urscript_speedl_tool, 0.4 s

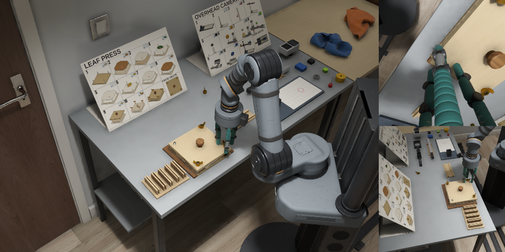R 149 1199 1094, 0 100 1, -85 1 -52, 44. Base. Camera 2057, 1 71 71, 100 -1 0

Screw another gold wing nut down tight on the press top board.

speedl(in_tool([-0.001, -0.001, 0.000, -0.01, -0.01, -1.73]), a=5)
rq_move(167)
set_base([0.000, 0.000, 0.000])
